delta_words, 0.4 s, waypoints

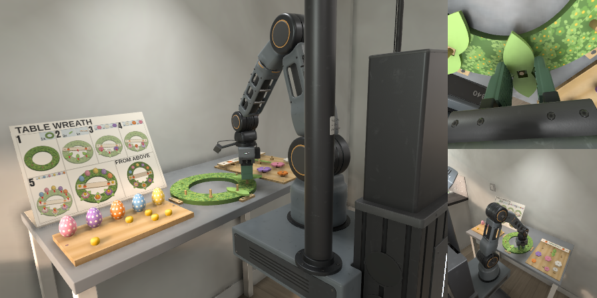R 63 308 1012, 0 100 -1, 3 1 100, 31. Base. Camera 347, -1 21 98, 100 6 0

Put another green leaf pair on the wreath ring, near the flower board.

R down 20 close 9
